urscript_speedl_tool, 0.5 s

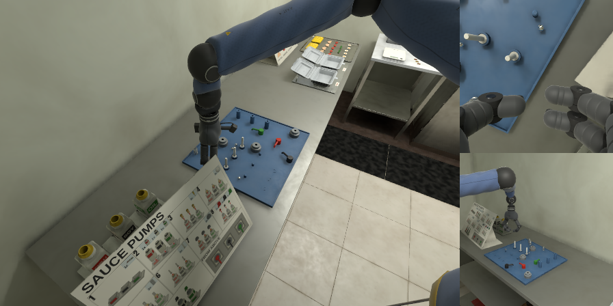R -59 599 526, 1 100 1, -10 1 -100, 20, tips 0 -24 158, 15 19 160, -15 19 160. Base. Camera 729, 0 74 67, 100 -1 0

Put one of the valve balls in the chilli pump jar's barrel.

speedl(in_tool([0.114, -0.004, 0.046, 0.00, -0.01, 0.44]), a=5)
rq_move(221)
set_thumb([0.000, 0.006, -0.001])
set_index([0.000, 0.002, -0.001])
set_middle([0.000, 0.001, -0.001])
set_base([0.000, 0.000, 0.000])
